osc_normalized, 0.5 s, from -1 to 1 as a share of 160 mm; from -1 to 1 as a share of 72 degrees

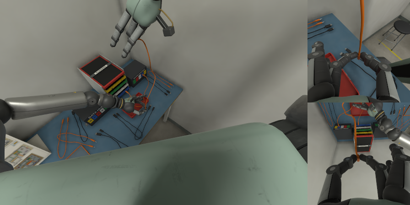R 499 -22 535, 35 33 -88, -68 73 0, 3, tips 0 -13 145, 23 79 144, 0 8 147, -23 80 145. L 431 -11 115, -6 -80 -60, -100 5 2, 3, tips 0 12 144, 23 -88 141, 0 -9 146, -23 -84 143. Base. Camera 119 -11 756, 47 -9 -88, -19 -98 0

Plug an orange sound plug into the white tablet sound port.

[0.423, -0.406, -0.316, -0.011, 0.010, -0.040, 1.00, 0.000, 0.000, 0.000, 0.000, 0.000, 0.000, 0.000, 0.000, 0.000, 0.000, 0.000, 0.000, 0.087, 0.352, 0.491, 0.267, -0.226, -0.118, 1.00, 0.000, 0.000, 0.000, 0.000, 0.000, 0.000, 0.000, 0.000, 0.000, 0.000, 0.000, 0.000, 0.000, 0.000, 0.000]
